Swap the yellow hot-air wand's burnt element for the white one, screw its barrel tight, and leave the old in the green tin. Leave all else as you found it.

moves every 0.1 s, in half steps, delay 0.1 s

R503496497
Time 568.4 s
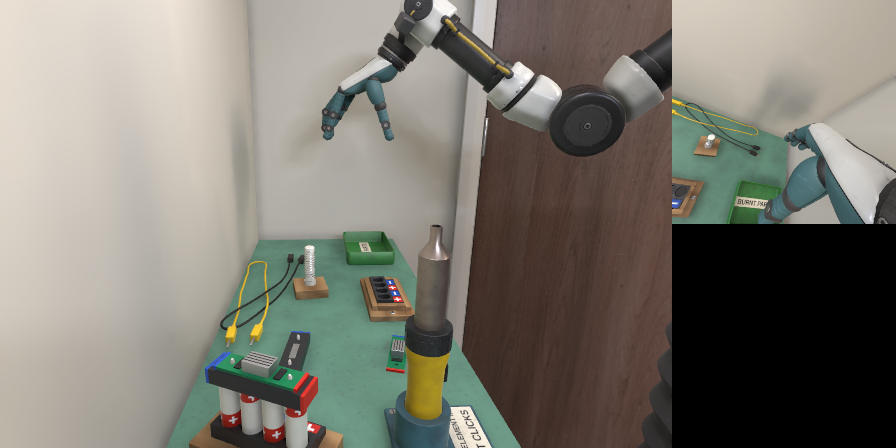C516 R510512442500600500403500525096t515488623i521606624m504606625r487607622l472604602e594504406

B499500503
B498501511
B495502523
R502496496 B492503535
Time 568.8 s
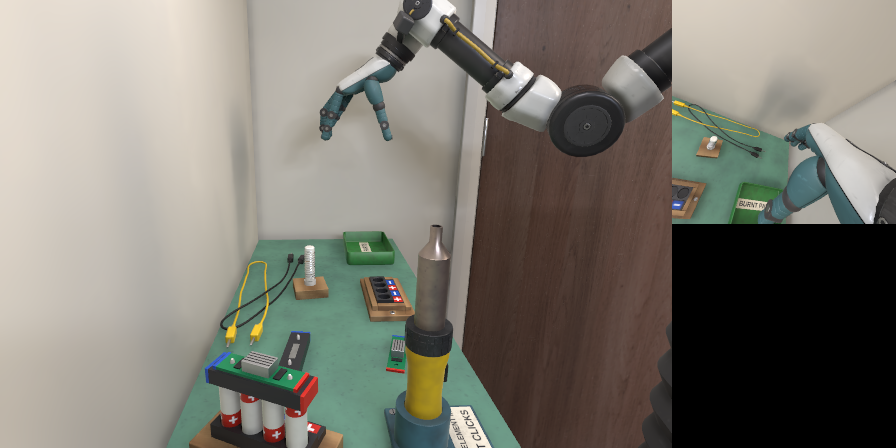C516 R509512440500600500403500523096t515488623i521606624m504606625r487607622l472604602e594504406

B490504546
B488505556
B486506565
B483506572
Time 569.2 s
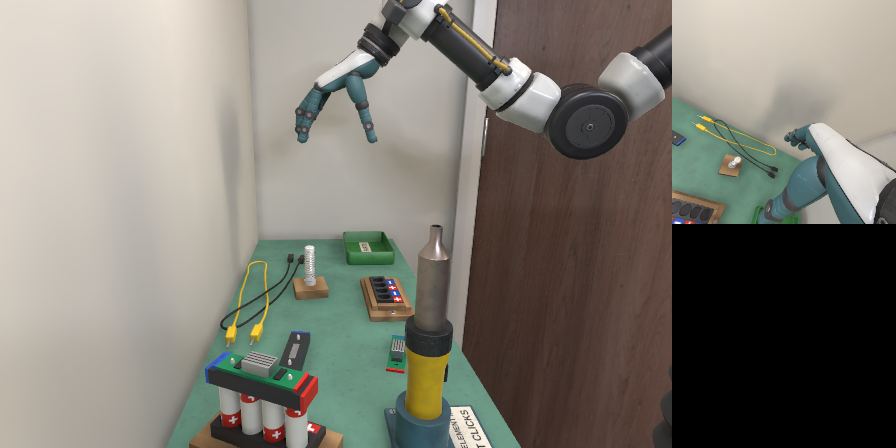C516 R499512418500600500400500510096t515488623i521606624m504606625r487607622l472604602e588504397

B483506576
B482506580
B482506583
B481507583
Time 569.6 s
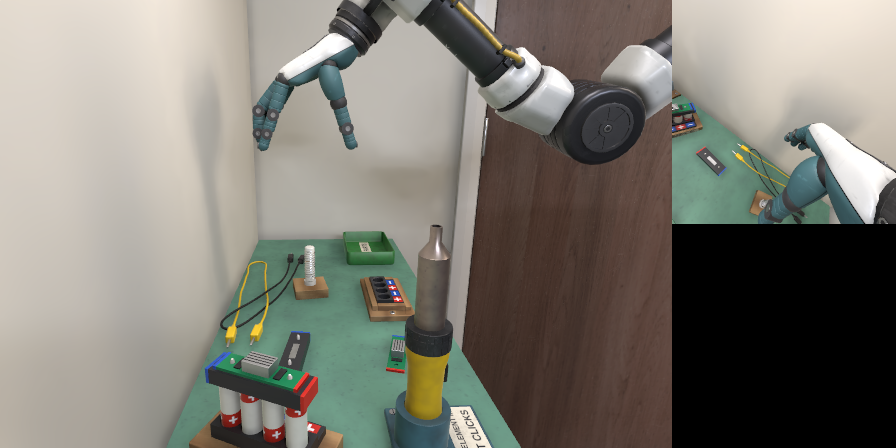C516 R489512382500600500401500487096t515488623i521606624m504606625r487607622l472604602e581504382

B482507581
B483506577
B484505573
B485505565
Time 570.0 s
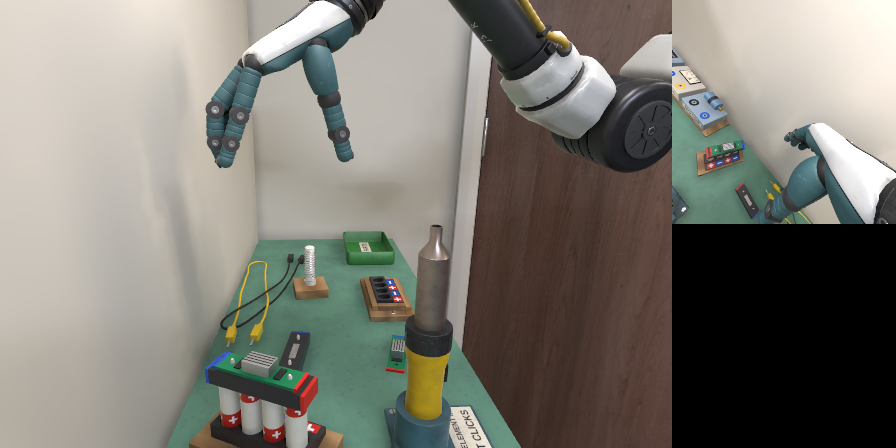C516 R487512343500600500406500465096t515488623i521606624m504606625r487607622l472604602e577504364

B487505557
B489504548
B492503538
B494503527
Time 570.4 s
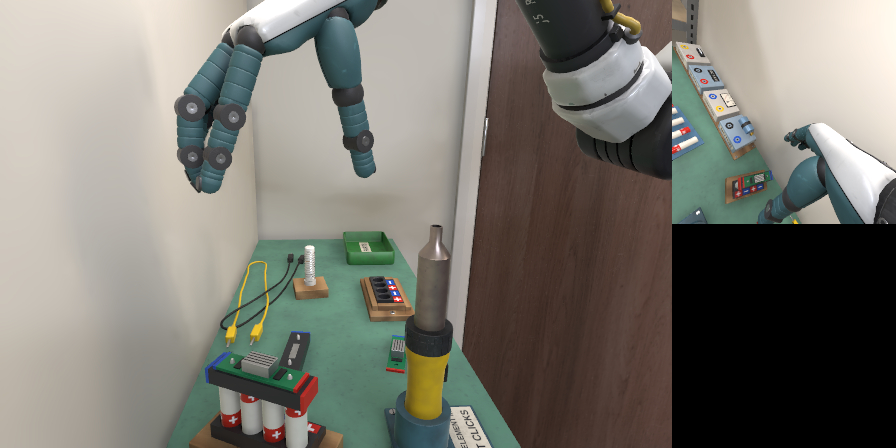C516 R492512317500600500413500451096t515488623i521606624m504606625r487607622l472604602e577504351

B497502515
hold
hold
hold
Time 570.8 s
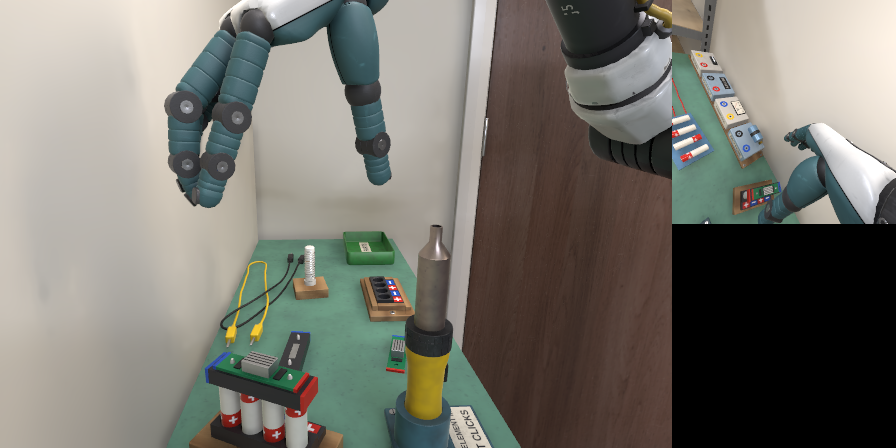C516 R493512311500600500415500447096t515488623i521606624m504606625r487607622l472604602e577504346

B500500500
Ri501500500r500492501l500499501
Ri502500500m501500500r500462496l502480507
Rm502500500r502437471l505448498
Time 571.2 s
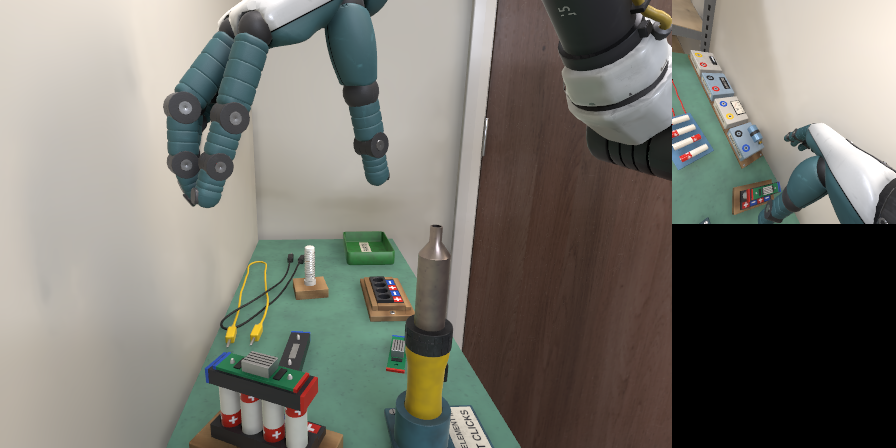C516 R493512311500600500415500447096t515488623i522605624m504606625r487602622l472603603e577504346

Ri502500500m502500500r502445450l507437471
Rr502472451l505457452
Rr501495472l502486460
Rl500500481
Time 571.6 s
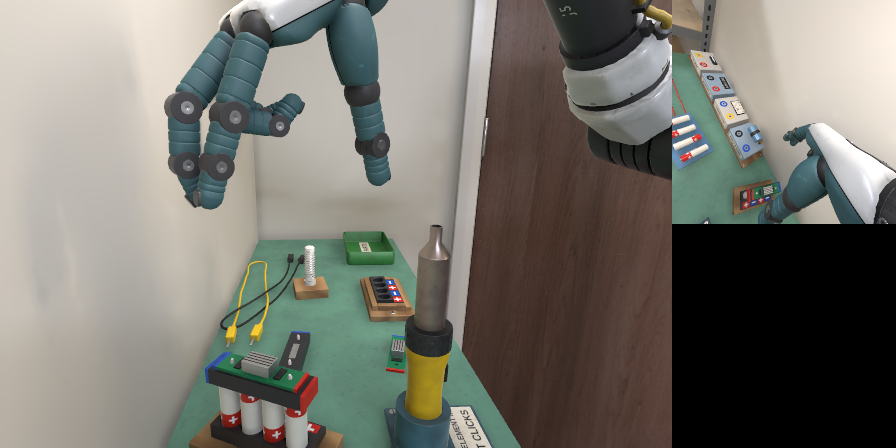C516 R493512311500600500415500447096t515488623i524605624m506606625r489540572l479537570e577504346

Rr500501497
R511492503501508501500t500511501i500485501m500488500r500500498l501500498
R524482508501520504500t500512501
R545478518503536506500t500513501i500487500m500488500
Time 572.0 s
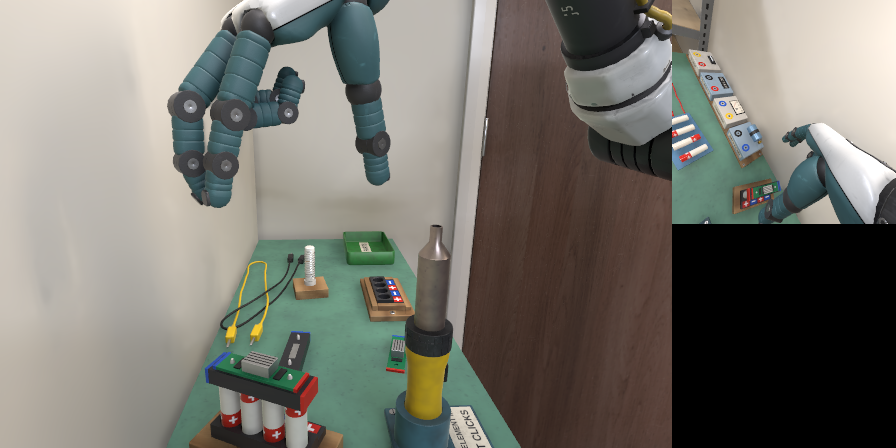C516 R494512311500600500414500450090t515493624i524597626m506600625r490540567l479539560e577505346

R566478528501550507500t500512500i500490500m500488500
R581484541503560509500t500513500i500488500m500488500
R591490549501566510500t500512500i500495500m500488500
R594496554498566510500t500504500i500496500m500495500
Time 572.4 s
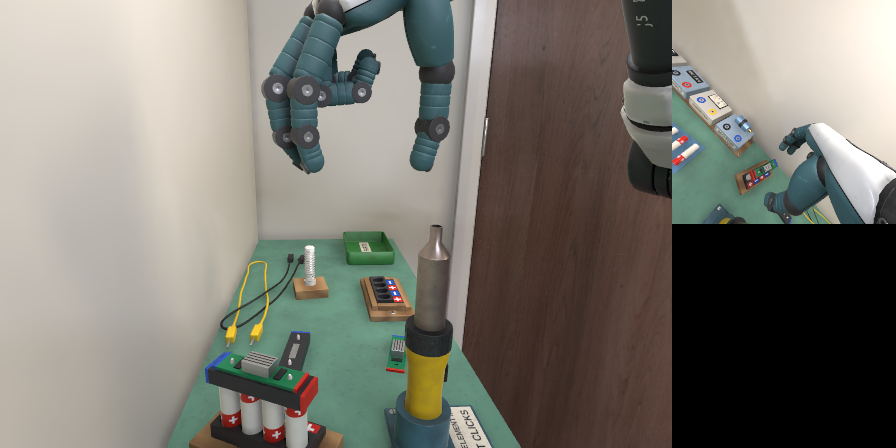C516 R505509317495600502402495480059t515509624i524582626m506585625r490540566l479539560e586511343

R596498557497566508500t500503500i500498500m500495500
R586496553497560508500t500502500m500498500
R570496544498548507500t501516498i499492499m500492498r500500498l500501498
R549498531500534506500t500504500i500497500m500497500r500500499l500501500
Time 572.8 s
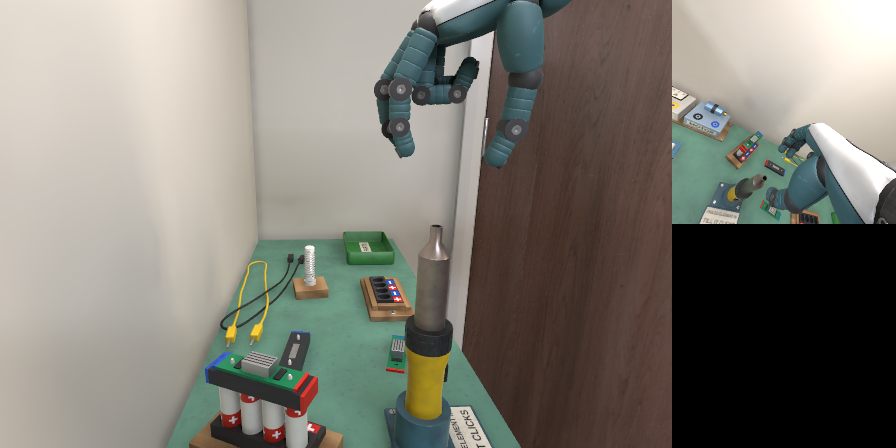C516 R522508327489599502403489520050t515514624i524579626m506579625r490540566l479539559e602519338

R527498516501518501500t500499500i500501500m500501500r501500500l500500501
R513498505r500500501
hold
R503498500500500500500t500498500
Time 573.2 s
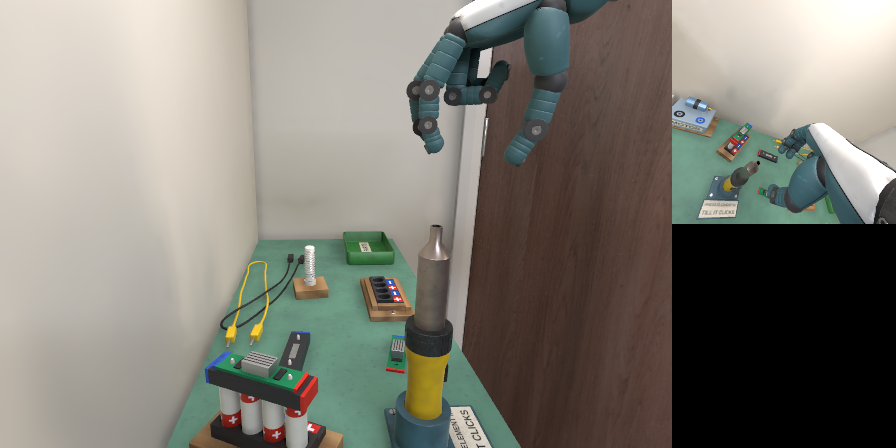C516 R526508330488599504406488531047t515516624i524578625m506579625r490540566l479539560e607520336

hold
hold
R503496497
hold
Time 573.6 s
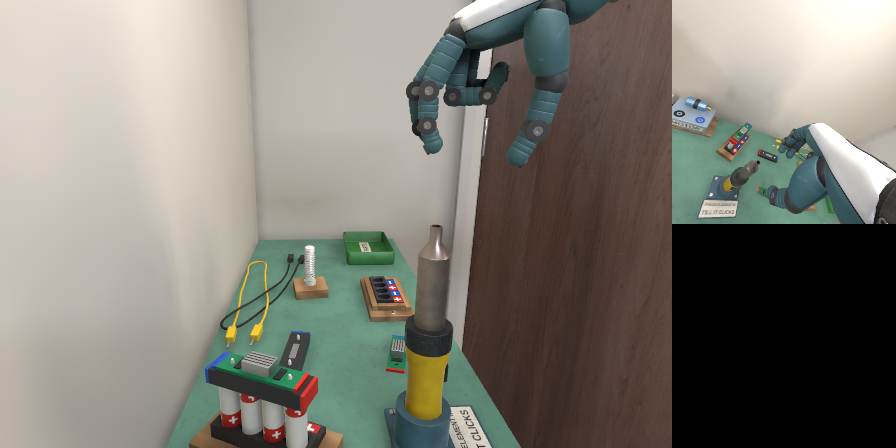C516 R526508330488599504406488531049t515515624i524579625m506579625r490540566l479539560e607521336

R493512496492504500500
R473542492479508501500
R463580493462512503500
R468614498448516506500
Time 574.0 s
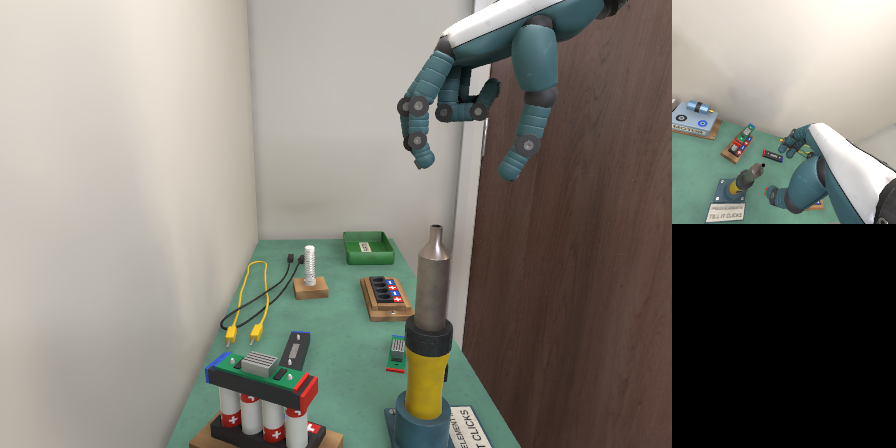C516 R523513329488599496407490535049t515515624i524579625m506579625r490540566l479539560e607521339

R483632502445520509500
R498630504453524509500
R507614502467526509500
R507594499480526508500
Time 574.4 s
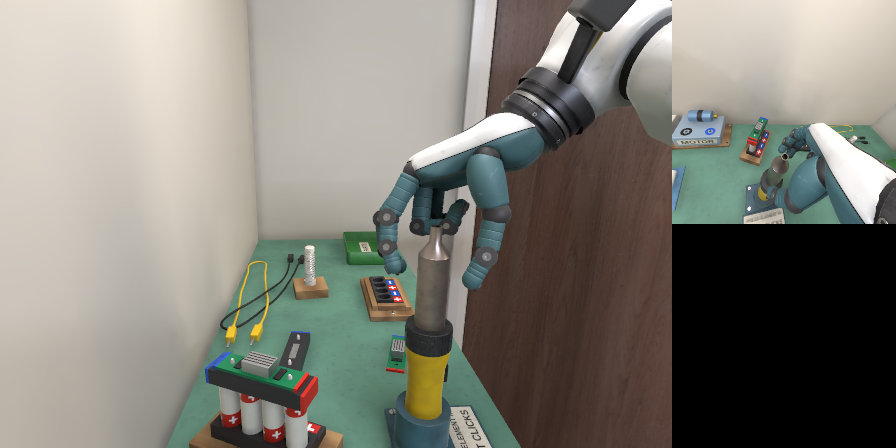C516 R519537329481593468413499549049t515515624i524579625m506579625r490540566l479539560e616527359

R504568496490522504500t500512500i500488500m500488500
R503538497
Rt500512500i500488500m500488500
Rt500500499i500498500m500500499
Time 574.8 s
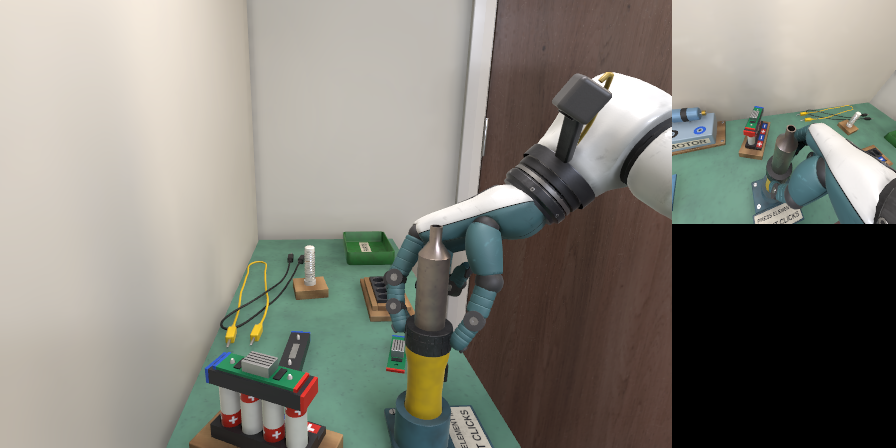C516 R520548328474590464419500559034t515522625i524571626m506571626r490540566l479539560e624528360

Rt501516496i499492498m500494497r500500498l500500498
Rt502532489i498485495m500487494r500500497
Rt504541483i497479493m499481493l501500497
R501500499500496500500i497479493r500500497l501501497
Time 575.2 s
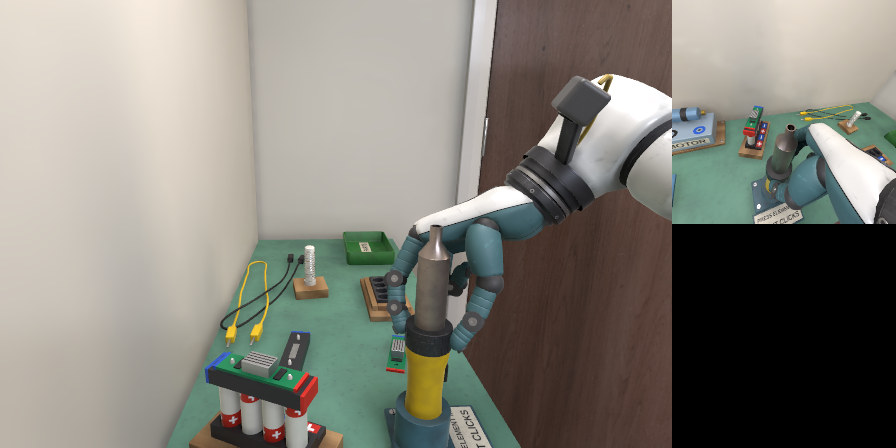C516 R520548328474590464419500559032t516523624i525571626m506570624r490540564l478539558e624528360

R499498499500476500500t503540483i496477493m500481493r500500497
R497500500500452500500l501501498
R494500500500426500500r500500497l500500498
R492498497500410500500
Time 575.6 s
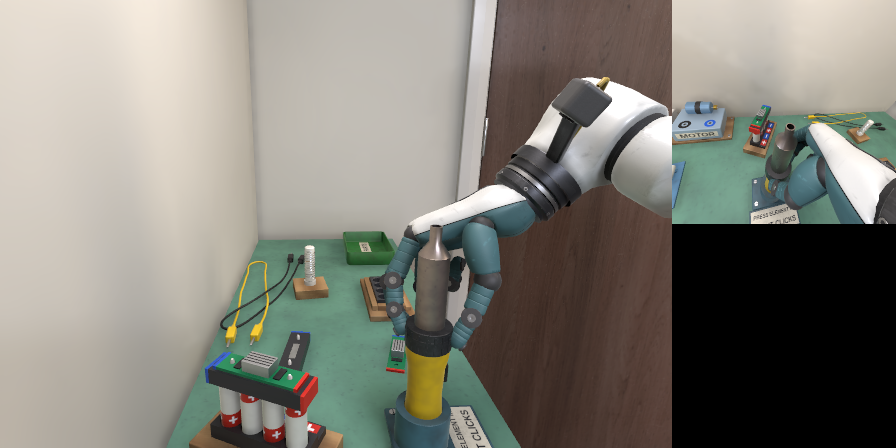C516 R520548329481590461410500543030t516524624i524571626m506568624r490540561l479540555e623528366

R490498493499402499500r500501497l500500498
R492498491499402499500
R496498490499416499500t501533488i498481495m500487496r500501498l500501498
R497498491499438499500t502526492i498484496m500489497r500501498l500501498
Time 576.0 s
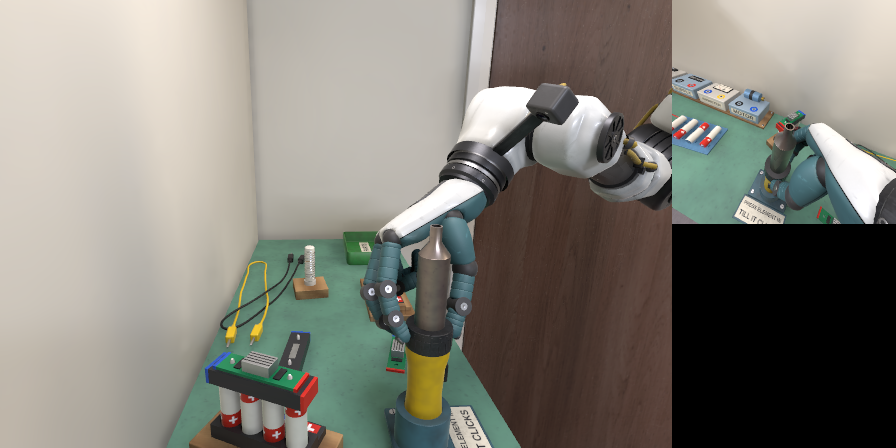C516 R519548329507590457401500484030t514525624i524571626m506569625r490541558l479540553e612520389

R500498492499456499500t503521494i498486497m500491497
R502498493499466501500t505517496i499488497m500492498r500501499l500501499
R502500493499468501500t505515497i499489498m500494498r499502499
R503500492500468500500i499488497
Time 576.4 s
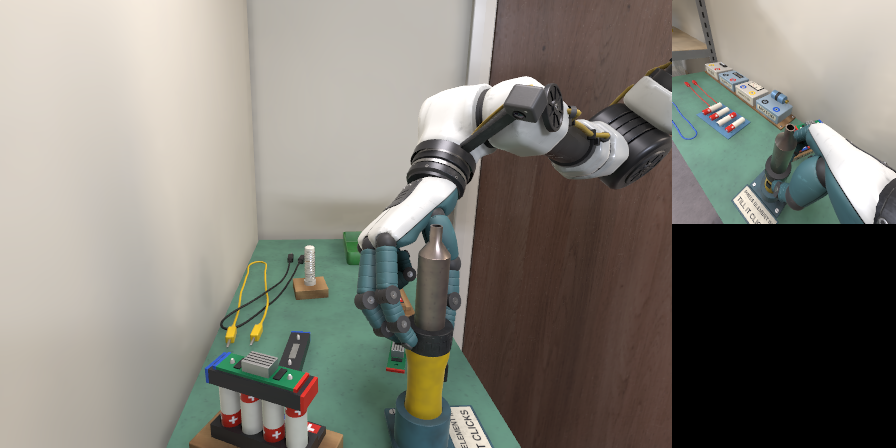C516 R518548329518590461410500457031t513524624i524571626m506569625r490542556l478542551e603514396

R503500492500468497500t505518496i498487497m500492498
R503500492500454497500t505523493i498485496m500491497
R502500490500430497500t505525493i498484496m500490497
R500500489500406500500t505526492m500489497
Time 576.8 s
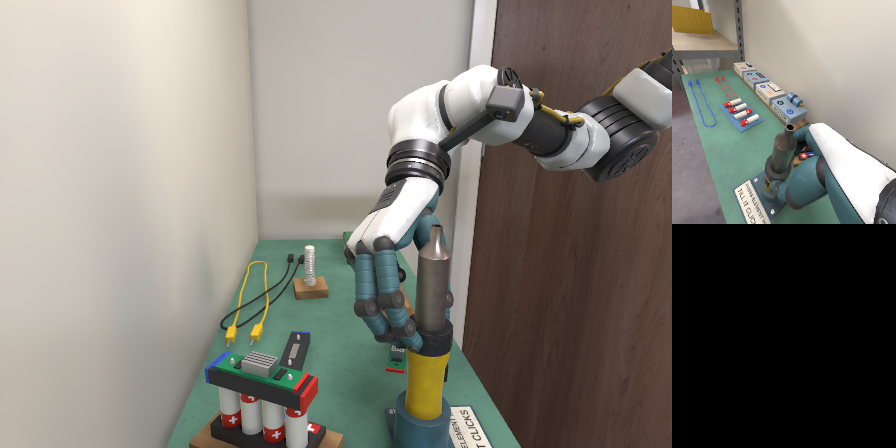C516 R518548329528590467423500436031t514524624i524571626m505569625r490543556l478542551e597511395

R500500489500394500500t505527491i497482495m500488496
R503500489499394499500
R506500489499402499500i497483495m500489496
R507500490500410500500t505526492
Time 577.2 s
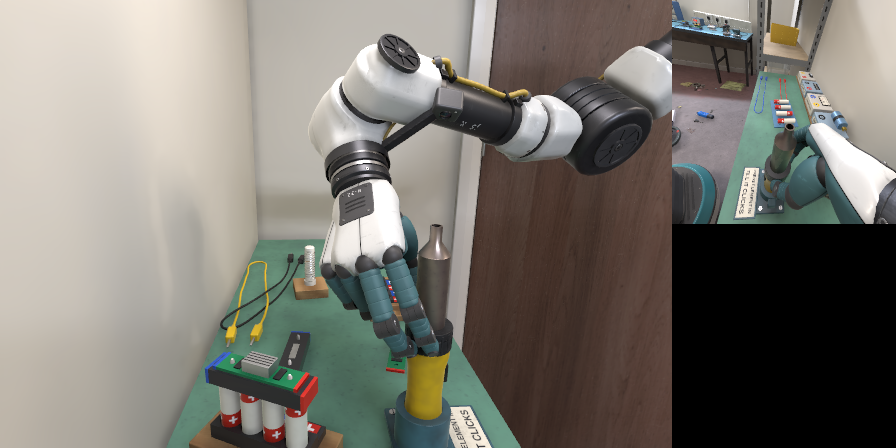C516 R517548328542590490476500403030t514524624i524571626m505568625r490543556l478542551e580506378

R509498492500420500500t504525492m501490497
R510498493501432499500
R511498497501456499500t503525493i498484496m501491498
R511498500501478499500t503524493
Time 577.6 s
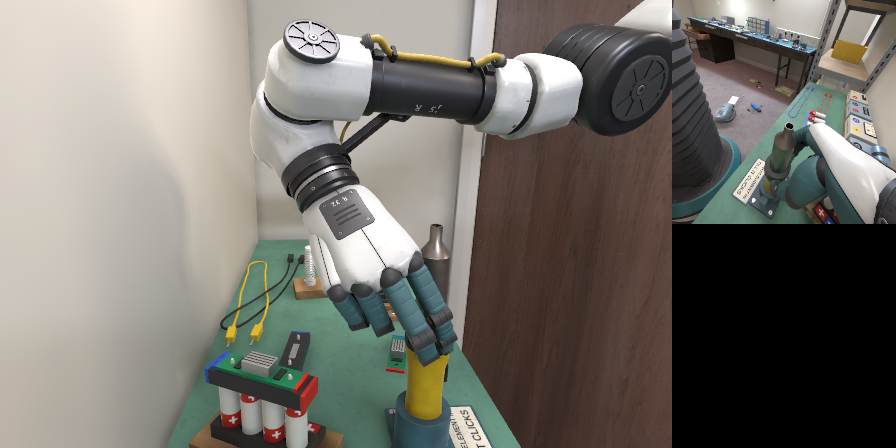C516 R517548327542590509523499403030t515524624i524571625m506568624r490543556l478542551e567494356

Rm500492498
Rt503523493i498485496
hold
R510498502t502514497i499491498m500495499
Rt501502500i500498500m500499500
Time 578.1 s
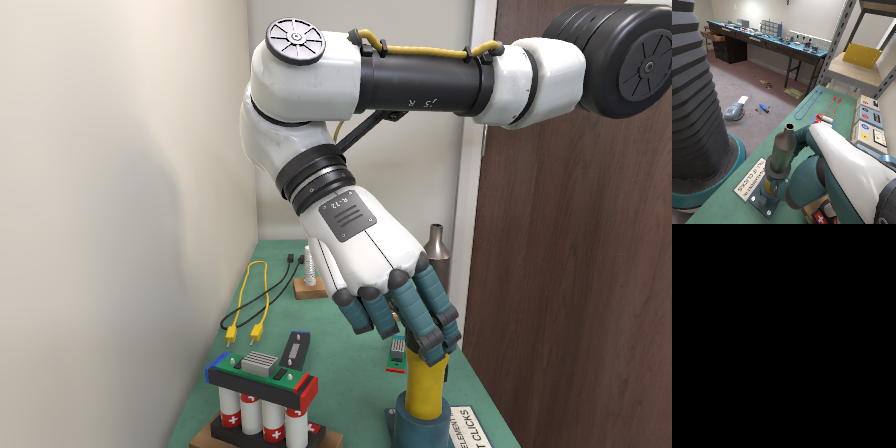C516 R517548327542590511528499404031t514524624i523571625m506568625r490543556l478542551e564490352

R510496502503506500500t500498500i500502500m500502500
R508492503503526500500t500497500i500504500m500504500
R506488506501546501500t501493500i500508500m500508500r500499501l500499501
R504480507500562500500t502492500m501510500r500499502l500500503
